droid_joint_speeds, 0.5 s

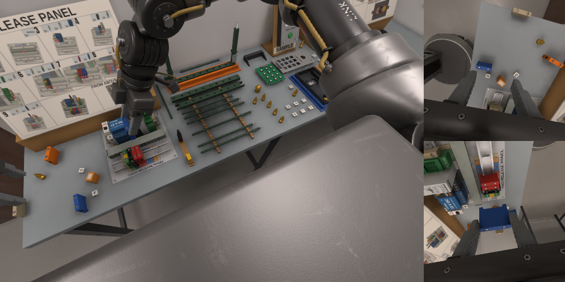R joints 101 15 -97 110 -52 8 94, 451 46 989, -5 49 -87, -100 -10 0, 49. L joints 121 49 -120 133 -73 11 80, 400 321 975, -1 0 -100, 100 0 -1, 59. Torso joints 710. Base. Camera 109 -28 1388, 43 -21 -88, -44 -90 0

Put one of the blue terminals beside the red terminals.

[-0.38, -0.07, -0.23, -0.16, 0.18, -0.29, -0.31, 0.67, 0.00, 0.00, 0.00, 0.00, 0.00, 0.00, 0.00, 0.47, -0.001, 0.000, 0.000, 0.000]
